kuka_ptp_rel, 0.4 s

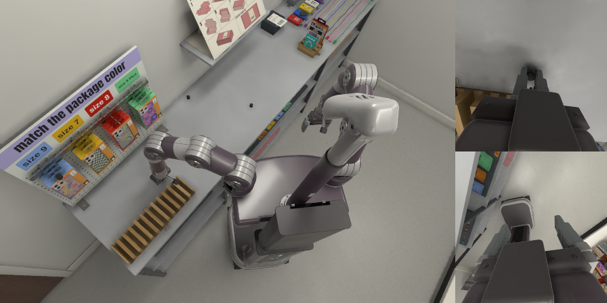R joints 8 19 33 116 0 11 -8, 345 -227 215, 0 0 -100, 0 -100 0, 94. L joints 66 64 31 79 -43 -6 21, 233 547 12, 13 13 -98, 70 -71 0, 18. Torso joints 822. Base. Camera -292 293 1435, 41 -7 -91, -11 -99 2

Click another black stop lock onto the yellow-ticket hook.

R: PTP_REL {A1 0.12, A2 -0.05, A3 0.04, A4 0.08, A5 0.13, A6 -0.09, A7 -0.25}
L: PTP_REL {A1 2.00, A2 -10.11, A3 6.92, A4 3.12, A5 2.02, A6 -3.72, A7 -3.81}
L: GRIP(0.0)
